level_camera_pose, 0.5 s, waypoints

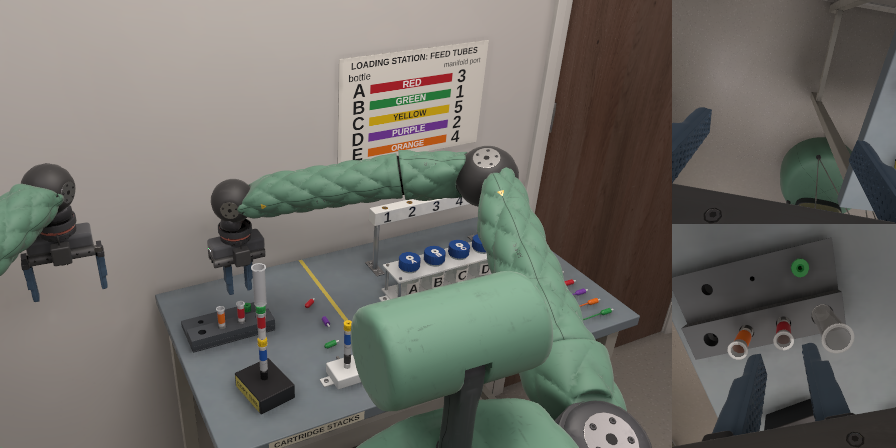R -198 878 1234, 0 100 0, 91 0 42, 30. L -489 770 1071, 0 100 0, 93 0 36, 110. Camera 1008, 1 50 86, 100 -1 0
R451720558500600500591500542030 L378693518500600500593500536110

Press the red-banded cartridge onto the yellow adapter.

R450726558500600500591500542030
